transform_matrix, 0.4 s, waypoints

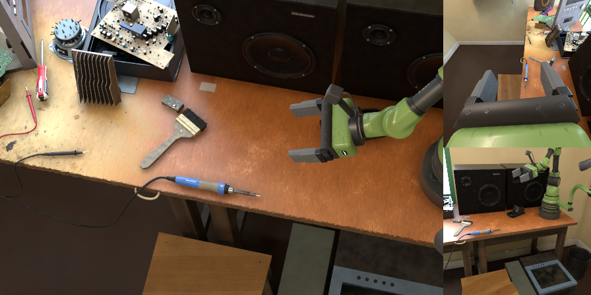R 338 149 359, 94 13 -31, 17 -98 9, 80. Camera 208 779 1516, 20 -43 -88, -96 -24 -10
matrix: 0.290 0.168 0.942 0.338 0.137 -0.982 0.133 0.149 0.947 0.091 -0.308 0.359; gripper: 0.080

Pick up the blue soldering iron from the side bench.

matrix: 0.583 0.073 0.809 0.433 0.075 -0.997 0.036 0.154 0.809 0.040 -0.587 0.260; gripper: 0.073
